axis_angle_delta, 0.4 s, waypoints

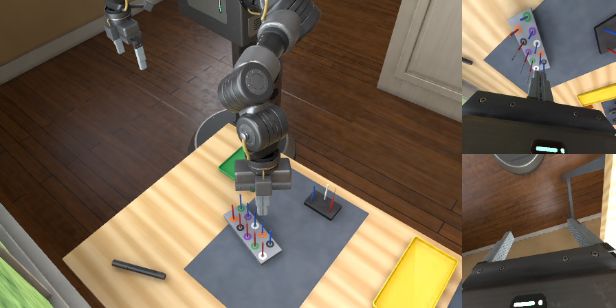R 492 84 194, 0 0 -100, 0 100 0, 110. L 567 691 122, 14 15 -98, -73 68 0, 0. Camera 901 1006 812, -42 -52 -74, -73 68 -5

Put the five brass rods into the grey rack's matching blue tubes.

right position: 0.0 0.0 0.0
left position: -0.1 0.1 -1.1; gripper: 0.4
